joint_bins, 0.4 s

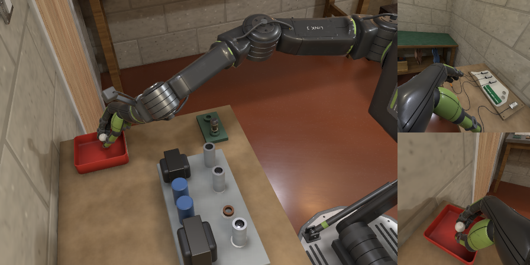R joints 98 15 -111 44 -121 70 -46, 763 -254 62, 60 8 -80, 14 -99 0, 13, tips 15 31 124, 24 58 126, 6 59 125, -10 43 56, -22 42 51. L joints 152 74 -97 136 75 -115 138, 364 350 312, 76 -9 -64, -18 -98 -7, 96, tips 15 12 123, 21 -106 124, 4 -106 125, -13 -107 122, -28 -104 102. Torso joints 305. Base. Camera 680 430 686, -16 -70 -70, -96 28 -6

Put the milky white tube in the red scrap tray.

125 128 127 128 126 126 131 0 128 128 128 128 128 128 128 128 128 128 128 128 128 128 128 128 128 128 128 128 128 128 255 128 128 128 128 128 128 128 128 128 128 128 128 128 128 128 128 128 128 128
